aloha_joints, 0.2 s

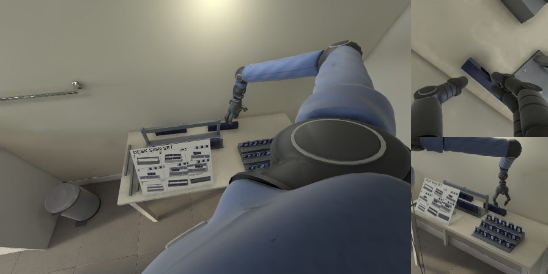R joints 66 77 -96 85 -58 -4 2, 607 -752 107, 4 -1 -100, -9 100 -1, 48, tips 0 -36 177, 15 34 178, -15 35 178. Torso joints 887. Base. Head -41 52. Camera 112 -60 956, 46 -40 -79, -65 -76 0
[1.160, 1.336, -1.681, 1.481, -1.017, -0.068, 0.040, 0.32, 0.000, -0.036, 0.177, 0.015, 0.034, 0.178, -0.015, 0.035, 0.178, 0.887, 0.000, 0.000, 0.000, -0.713, 0.905]

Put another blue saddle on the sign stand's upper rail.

[1.167, 1.330, -1.692, 1.479, -1.018, -0.065, -0.173, 0.32, 0.000, -0.036, 0.177, 0.015, 0.035, 0.178, -0.015, 0.035, 0.178, 0.887, 0.000, 0.000, -0.001, -0.710, 0.905]
